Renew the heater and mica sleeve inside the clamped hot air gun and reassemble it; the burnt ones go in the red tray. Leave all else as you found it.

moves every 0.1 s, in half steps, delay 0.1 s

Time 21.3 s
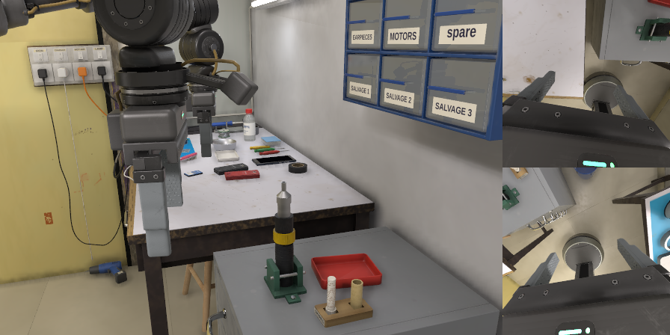C517 R478546355500600500507500400110e458467299 L475557481500600500507500400110e429466514

hold
B502500504
B508500515
B516500530
L502502505 B524501546
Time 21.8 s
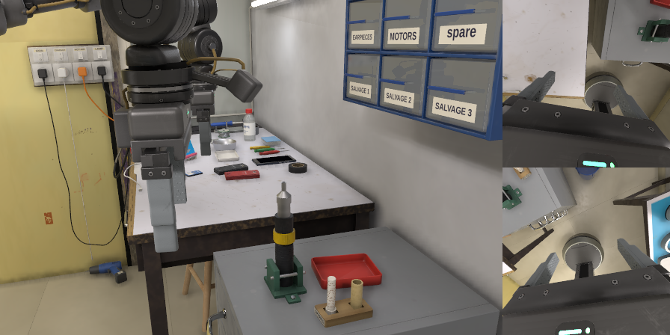C517 R481545360500600500511500401110e464467304 L474557486500600500511500401110e427466517

R506502507 B531502558
R503502508 L502504507 B536502567
L499502504 B539502571
B540503575
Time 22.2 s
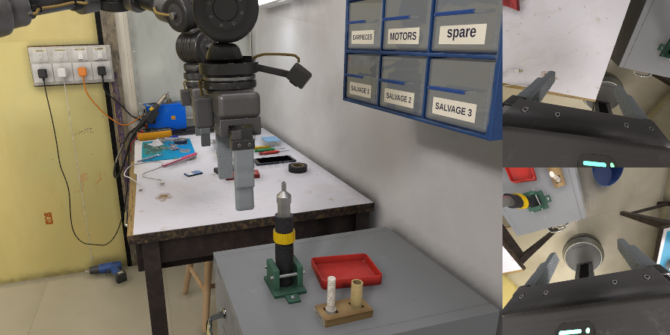C517 R499546388500600500528500404110e491467330 L468557511500600500529500404110e415466532

R498498499 B540503577
B538503572
B534502564
B529502553
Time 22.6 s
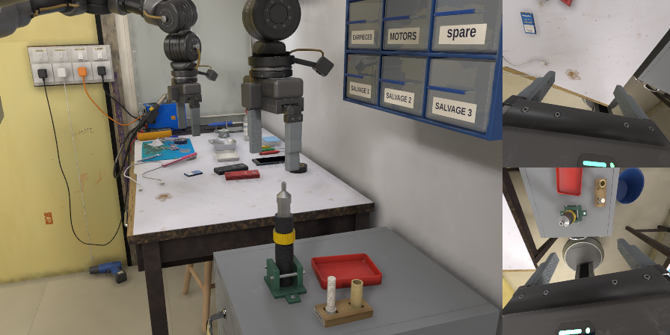C517 R511546423500600500548500412110e515467364 L454558536500600500548500412110e398466546

R498498495 B522501541
R498498493 L500496496 B514501526
B506501512
R498498493 L500496494
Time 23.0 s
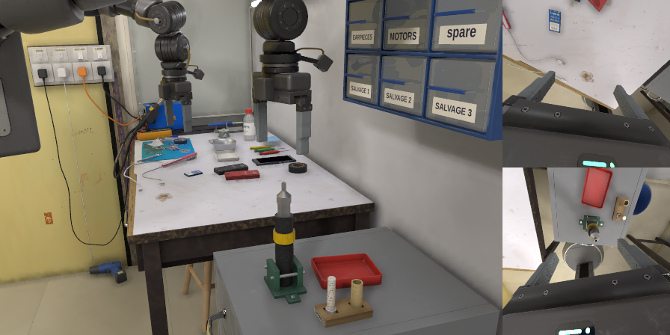C517 R513546438500600500555500417110e523467379 L448558546500600500555500417110e391466551

hold
hold
hold
L501502503
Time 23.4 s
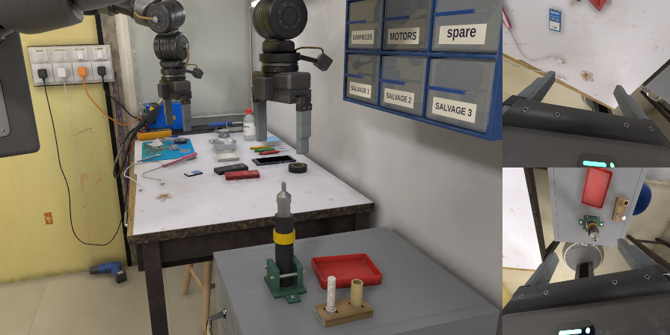C517 R513546437500600500555500417110e523467379 L448557545500600500555500417110e391466551

hold
hold
hold
R501502498500496500500 B500500500
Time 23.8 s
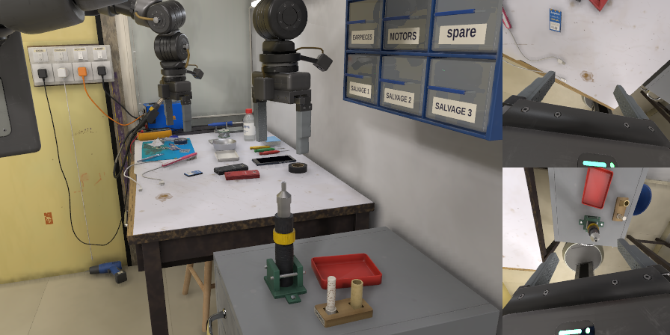C517 R513546437500600500555500417110e523467379 L448557545500600500555500417110e391466551

R500506496500492500500e500492496
R502510490500484500500e499484491
R502514484500478500460e499478487
R504520480500470500460e499480487
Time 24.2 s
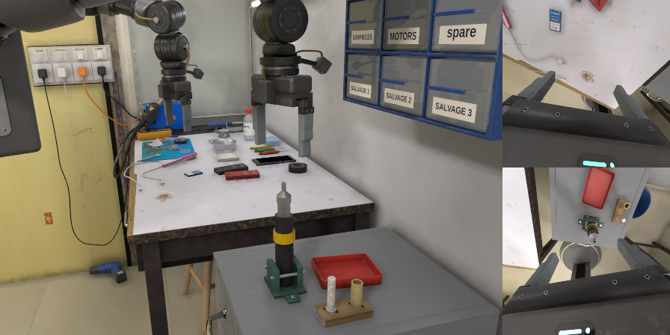C517 R514548435500600500563500423110e523464377 L448557545500600500555500417110e391466551

R502524479500466500460e498480488
R502528484500468500460e499486491
R503532488500470500460e500496494
R501536492500474500470
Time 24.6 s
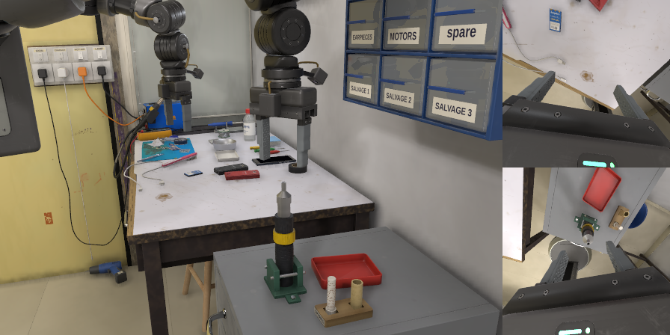C517 R514554432500600500579500439057e523462376 L448557545500600500555500417110e391466551

R500540494500480500500
R500548496500488500500
R501552498502494501500
R500548500
